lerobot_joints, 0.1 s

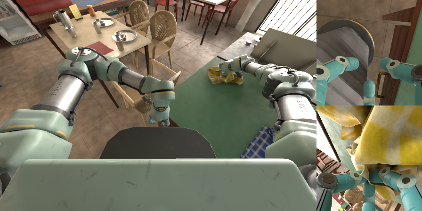R joints 78 39 -106 40 -109 29 85, 758 -497 849, 69 -17 -71, -13 93 -35, 0, tips 0 -9 143, 6 3 143, -7 4 143. L joints 85 10 -101 124 -133 103 72, 320 -4 877, 1 5 -100, 98 -19 0, 36, tips 0 26 147, 22 -13 147, -22 -13 147. Torso joints 369. Base. Head 0 58. Camera 96 -2 1389, 53 0 -85, 0 -100 0
{"right_j1.pos": 77.8, "right_j2.pos": 39.2, "right_j3.pos": -106.4, "right_j4.pos": 40.3, "right_j5.pos": -109.0, "right_j6.pos": 28.8, "right_j7.pos": 84.9, "right_grip.pos": 0, "right_thumb_x.pos": 0.0, "right_thumb_y.pos": -9.3, "right_thumb_z.pos": 143.4, "right_index_x.pos": 6.3, "right_index_y.pos": 3.4, "right_index_z.pos": 143.1, "right_middle_x.pos": -7.4, "right_middle_y.pos": 3.7, "right_middle_z.pos": 143.1, "left_j1.pos": 85.1, "left_j2.pos": 9.5, "left_j3.pos": -101.3, "left_j4.pos": 123.6, "left_j5.pos": -132.5, "left_j6.pos": 103.0, "left_j7.pos": 72.0, "left_grip.pos": 25, "left_thumb_x.pos": 0.0, "left_thumb_y.pos": 25.8, "left_thumb_z.pos": 146.7, "left_index_x.pos": 22.5, "left_index_y.pos": -12.8, "left_index_z.pos": 146.9, "left_middle_x.pos": -22.4, "left_middle_y.pos": -13.0, "left_middle_z.pos": 146.9, "t1.pos": 369.2, "forward.pos": 0.0, "left.pos": 0.0, "turn_left.pos": 0.0, "pan.pos": 0.0, "tilt.pos": 58.0}

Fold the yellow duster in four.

{"right_j1.pos": 78.8, "right_j2.pos": 39.9, "right_j3.pos": -107.0, "right_j4.pos": 42.0, "right_j5.pos": -110.1, "right_j6.pos": 29.8, "right_j7.pos": 86.0, "right_grip.pos": 19, "right_thumb_x.pos": 0.0, "right_thumb_y.pos": 14.1, "right_thumb_z.pos": 127.1, "right_index_x.pos": -23.2, "right_index_y.pos": -12.8, "right_index_z.pos": 115.6, "right_middle_x.pos": 21.9, "right_middle_y.pos": -12.3, "right_middle_z.pos": 116.4, "left_j1.pos": 85.3, "left_j2.pos": 10.0, "left_j3.pos": -100.7, "left_j4.pos": 123.8, "left_j5.pos": -131.9, "left_j6.pos": 102.6, "left_j7.pos": 71.1, "left_grip.pos": 27, "left_thumb_x.pos": 0.0, "left_thumb_y.pos": 27.8, "left_thumb_z.pos": 146.7, "left_index_x.pos": 24.0, "left_index_y.pos": -13.8, "left_index_z.pos": 146.9, "left_middle_x.pos": -23.9, "left_middle_y.pos": -13.5, "left_middle_z.pos": 146.9, "t1.pos": 369.2, "forward.pos": 0.0, "left.pos": 0.1, "turn_left.pos": 0.0, "pan.pos": -0.2, "tilt.pos": 57.9}
